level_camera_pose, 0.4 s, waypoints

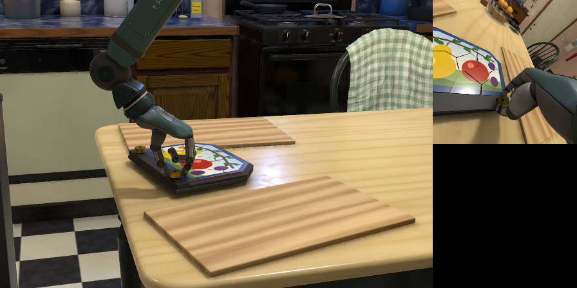R -75 406 1139, 5 100 3, 99 -4 -10, 11, tips 11 28 123, 16 65 124, 6 44 75. Base. Camera 1198, 1 29 96, 100 -2 0
R481601535505600503599496490011t500500500i500500500m500500500 B500500500

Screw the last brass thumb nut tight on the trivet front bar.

R481601534505600503599496490016t505497501i499504501m500500499
